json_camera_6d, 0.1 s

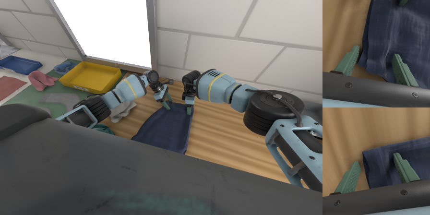R 177 4 670, 15 67 73, -29 73 -61, 65. L 52 -25 689, 53 66 54, -30 73 -61, 64. Base. Head 15 55. Camera 1368, 0 -57 -82
{"right": {"position": [0.177, 0.004, 0.670], "rotation": [0.945, 0.126, -0.303, -0.294, 0.735, -0.612], "gripper": 0.065}, "left": {"position": [0.052, -0.025, 0.689], "rotation": [0.797, -0.164, -0.582, -0.295, 0.734, -0.612], "gripper": 0.064}, "base": [0.000, 0.000, 0.000], "head": [0.261, 0.961]}

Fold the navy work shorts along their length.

{"right": {"position": [0.177, 0.012, 0.670], "rotation": [0.946, 0.123, -0.299, -0.293, 0.717, -0.633], "gripper": 0.058}, "left": {"position": [0.052, -0.019, 0.689], "rotation": [0.800, -0.164, -0.577, -0.303, 0.720, -0.625], "gripper": 0.058}, "base": [0.000, 0.000, 0.000], "head": [0.259, 0.961]}
